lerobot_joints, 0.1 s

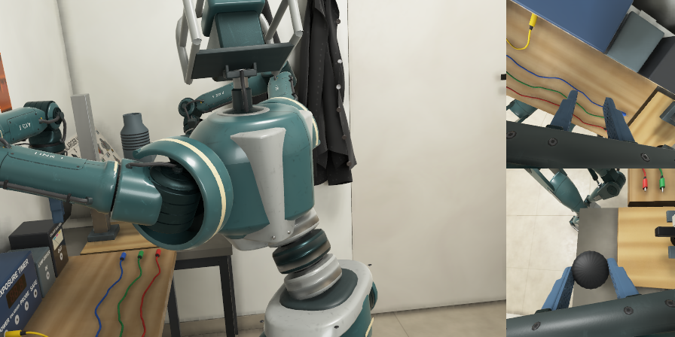R joints -41 119 26 91 -42 89 54, 378 -373 160, -35 35 -87, 71 71 0, 50. L joints 115 38 -100 108 -71 90 -67, 419 139 218, 1 2 -100, 71 -70 0, 39. Torso joints 263. Base. Camera -408 815 562, 44 -85 -27, -89 -44 -7
{"right_j1.pos": -41.0, "right_j2.pos": 119.3, "right_j3.pos": 25.5, "right_j4.pos": 90.6, "right_j5.pos": -42.1, "right_j6.pos": 88.8, "right_j7.pos": 53.9, "right_grip.pos": 45, "left_j1.pos": 114.9, "left_j2.pos": 38.2, "left_j3.pos": -100.3, "left_j4.pos": 107.6, "left_j5.pos": -71.1, "left_j6.pos": 90.0, "left_j7.pos": -66.9, "left_grip.pos": 36, "t1.pos": 263.4, "forward.pos": 0.0, "left.pos": 0.0, "turn_left.pos": 0.0}

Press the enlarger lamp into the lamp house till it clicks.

{"right_j1.pos": -36.2, "right_j2.pos": 118.6, "right_j3.pos": 26.6, "right_j4.pos": 90.4, "right_j5.pos": -41.7, "right_j6.pos": 92.4, "right_j7.pos": 58.7, "right_grip.pos": 38, "left_j1.pos": 114.9, "left_j2.pos": 38.3, "left_j3.pos": -100.3, "left_j4.pos": 107.6, "left_j5.pos": -71.1, "left_j6.pos": 90.0, "left_j7.pos": -66.9, "left_grip.pos": 36, "t1.pos": 263.4, "forward.pos": 0.0, "left.pos": 0.0, "turn_left.pos": 0.0}
